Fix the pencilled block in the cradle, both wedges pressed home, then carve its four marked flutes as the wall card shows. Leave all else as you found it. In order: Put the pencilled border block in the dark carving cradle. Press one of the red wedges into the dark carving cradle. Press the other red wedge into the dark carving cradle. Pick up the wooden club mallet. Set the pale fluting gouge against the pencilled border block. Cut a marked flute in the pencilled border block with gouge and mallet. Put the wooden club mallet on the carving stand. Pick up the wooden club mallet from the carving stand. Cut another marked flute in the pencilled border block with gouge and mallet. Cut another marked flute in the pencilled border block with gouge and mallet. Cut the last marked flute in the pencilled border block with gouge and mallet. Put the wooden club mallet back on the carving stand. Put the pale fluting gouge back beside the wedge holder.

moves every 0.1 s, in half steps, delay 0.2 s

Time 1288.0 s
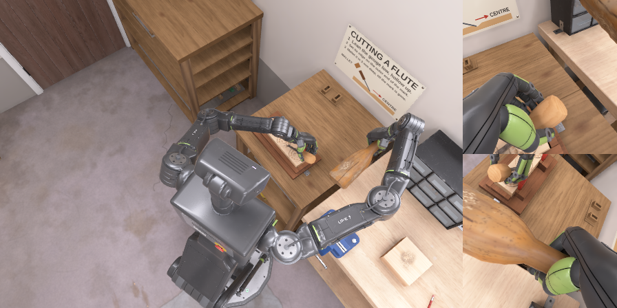C565 R630802390519592466442539572000t513546620i521544623m504546623r488547622l473547608e606750323 L571827397516590459413494452032t515479625i522432626m504433625r488437622l473436609e468798424

R460520540505520497500
R427548585514540492500 L496498497
R411566609520546494500t514535477e488520533
R430556590517536498500
R508476477494494506500t514536477
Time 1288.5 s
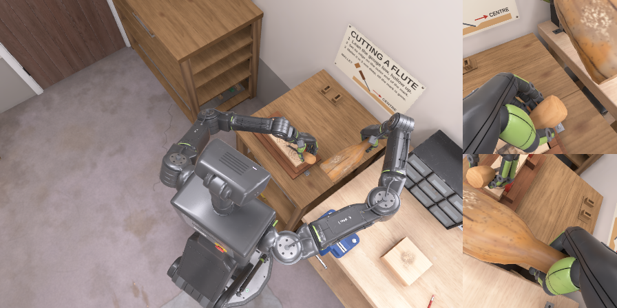C565 R623807399518593468454537581000t513546620i521544623m504546623r488547622l473547608e606752324 L571827397516590459413494452032t515479625i522432626m504433625r488437622l473436609e468798424

R578400371474460512500t515538476i497473480e513468461 Lt511460485m500508498
R579402373480466509500t514536478i497471479e512464459
R529454436490486507500t514535478i496469478
R499486489494498506500 Lt504461485i499523492m500509497
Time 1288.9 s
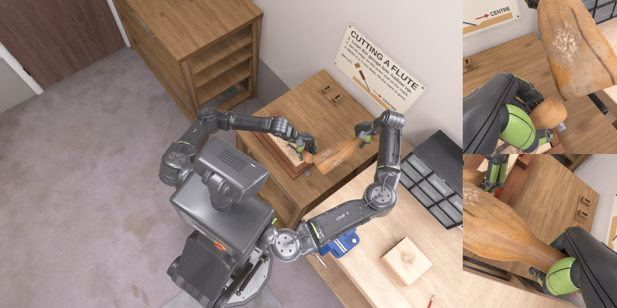C565 R625805397520592466452540578000t513546620i521544623m504546623r488547622l473547608e606750323 L571827398517590459413494452032t515479625i521432626m504433625r488437622l473436609e468798424

hold
Ri496469477 Lt502462486i499524492
hold
hold
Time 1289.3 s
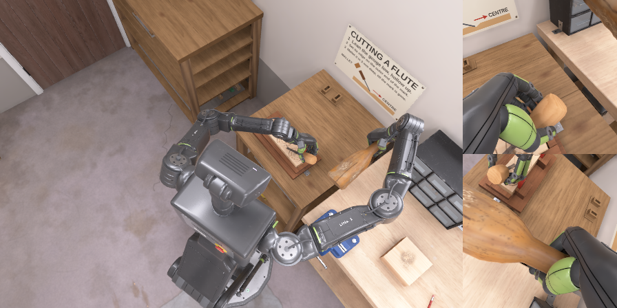C565 R629800389520591464446541573000t513546620i521544623m504546623r488547622l473547608e606748322 L571827397516590459413494452032t519478624i521430626m504433626r488438621l473436609e468798424

hold
R495494496 L498496496t501462486m501509497
R494494497 L498496496
hold
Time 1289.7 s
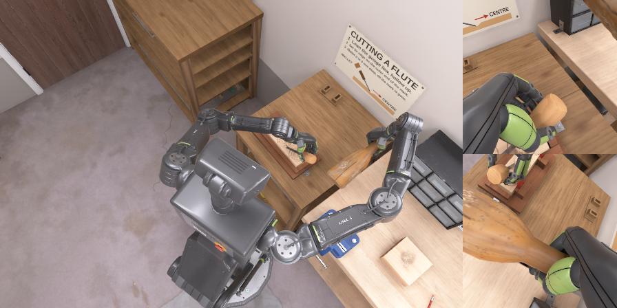C565 R629800389520591463446541573000t513546620i521544623m504546623r488547622l473547608e606748321 L571827397516590459413494452032t518478624i522431626m504433626r488438621l473436609e468798424

hold
hold
Lt500462486
hold
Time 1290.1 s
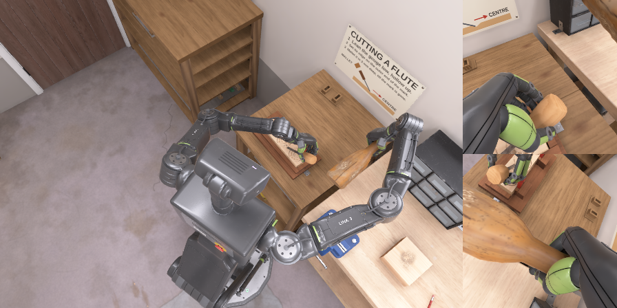C565 R629800389520591463446541573000t513546620i521544623m504546623r488547622l473547608e606748321 L571827397516590459413494452032t518478624i522431626m504433626r488437621l473436609e468798424

L498490501
L501486506
L501494506
L499504503
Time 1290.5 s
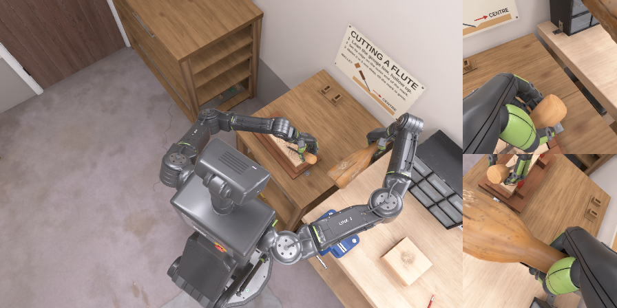C565 R629800389520591463446541573000t513546620i521544623m504546623r488547622l473547608e606748321 L572826397516590459413494452032t517478624i522431626m504432626r488437622l473436609e469798424

hold
hold
hold
hold
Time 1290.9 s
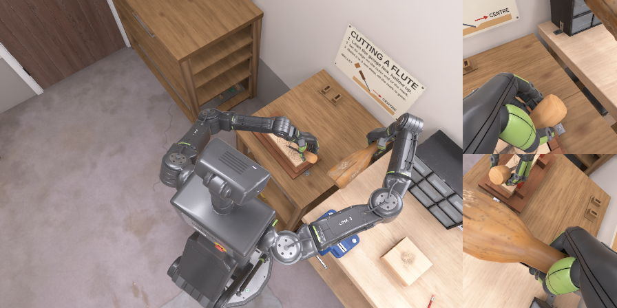C565 R629800389520591463446541573000t513546620i521544623m504546623r488547622l473547608e606748321 L572826398516590459413494452032t516478624i522431626m504432626r488437622l473436609e469798424

L496498500
L495498503
L494498506
hold
hold
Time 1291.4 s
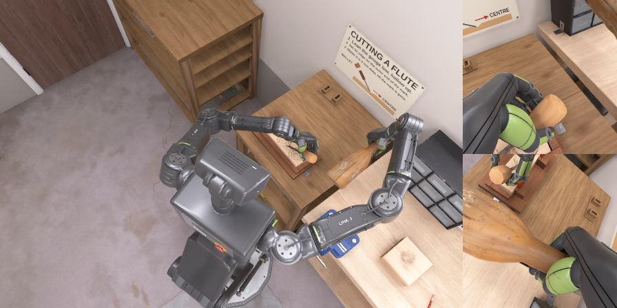C565 R629800389520591463446541573000t513546620i521544623m504546623r488547622l473547608e606748321 L572827398516590459413494452032t516478624i522431626m504432626r488437622l473436609e469798424

hold
R468522563506512499500 L496498497
R439552624514524497500
R418572639518532495500t514535477e467532574 Lt500462486
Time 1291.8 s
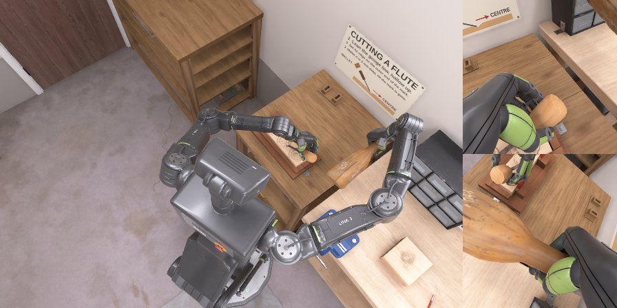C565 R629800390520591464447541574000t513546620i521543623m504546623r488547622l473547608e606748321 L572827398516590459413494452032t516478624i522431626m504432626r488437622l473436609e468798424

R432558598516530496500 L496498502
R510476476496492505500
R583396376476460511500t515537476i497473480 L505490484t509460486i499519493
R584400378480466509500t514535478 Lt511460485
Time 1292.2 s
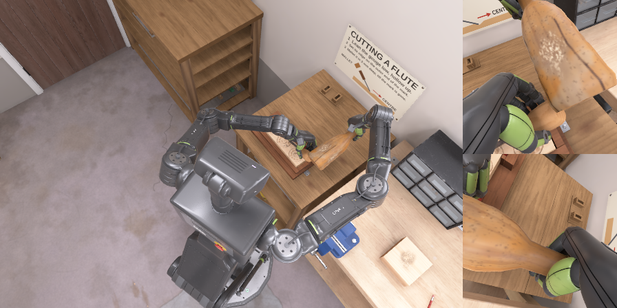C565 R617813413519593469460536584000t513545620i520541622m504546623r488547622l473549609e601754334 L571828400516590459413493451032t507480624i521434625m504432626r487434622l473436609e468798424

R532454437489484508500i497470478
hold
Lt505461486i498523492m500510496
hold
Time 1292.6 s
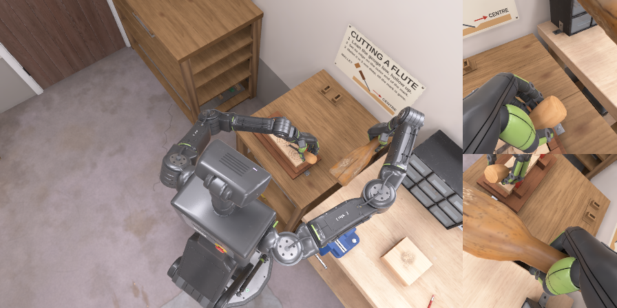C565 R631798393523590464443542570000t513546620i521543623m504546623r488547622l473547608e603749329 L572827397516590459413494452032t515479624i522431626m504432626r488436622l473436609e469798424

hold
R495492491
hold
L498496496
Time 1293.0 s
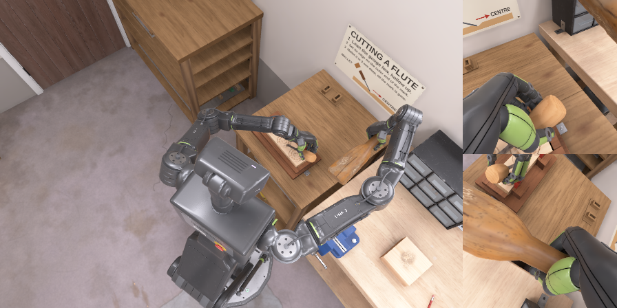C565 R631798395523590463443543570000t513546620i521543623m504546623r488547622l473547608e602749330 L572827399516590459413494452032t515479624i519431626m504433626r488437622l473436609e468798424

Re497494504 L498496496
Re497494504
R491494496e498494501
Re498494501
